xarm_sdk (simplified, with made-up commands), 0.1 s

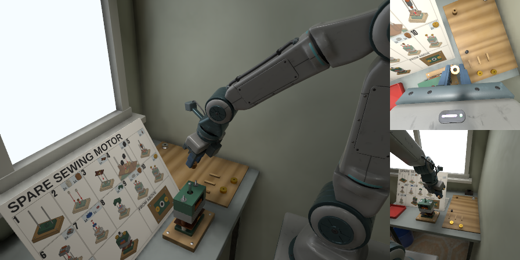R 444 -55 175, 39 -12 -91, -28 -96 0, 21. Base. Camera 173 511 626, 37 -79 -48, -90 -43 1
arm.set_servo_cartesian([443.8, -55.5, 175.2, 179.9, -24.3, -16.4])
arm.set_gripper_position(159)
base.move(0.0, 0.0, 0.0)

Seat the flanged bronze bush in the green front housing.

arm.set_servo_cartesian([425.8, -7.2, 195.5, 180.4, -24.2, -7.8])
arm.set_gripper_position(0)
